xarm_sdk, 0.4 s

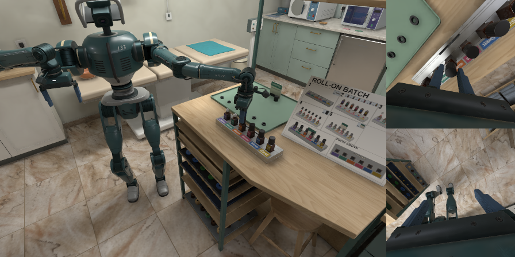R 366 -199 232, 0 0 -100, 0 -100 0, 110. L 524 566 100, 0 0 -100, 78 -62 0, 32. Base. Camera 1310 172 685, -79 16 -60, 22 97 -4
right.set_servo_cartesian([365.8, -199.3, 231.9, -180.0, 0.0, 0.0])
right.set_gripper_position(850)
left.set_servo_cartesian([524.5, 566.0, 100.1, 179.9, -0.1, 51.6])
left.set_gripper_position(247)
base.move(0.0, 0.0, 0.0)

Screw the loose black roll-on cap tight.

right.set_servo_cartesian([365.7, -199.4, 231.8, -180.0, 0.0, 0.0])
left.set_servo_cartesian([524.4, 566.0, 100.0, 179.9, -0.1, 103.8])
base.move(0.1, -0.1, 0.0)
